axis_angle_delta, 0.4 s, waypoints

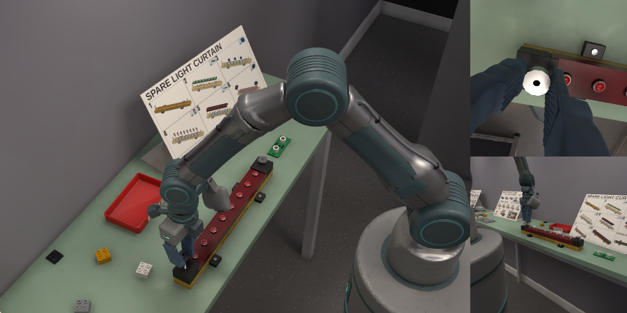R 538 177 88, 0 0 -100, -16 -99 0, 24. Base. Camera 75 899 1276, 30 -64 -71, -91 -42 0

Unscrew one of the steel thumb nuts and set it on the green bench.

position: 3.1 -3.1 -1.4; rotation: -0.01 0.00 -1.00 33.9; gripper: 0.0
base: 0.1 0.1 0.0
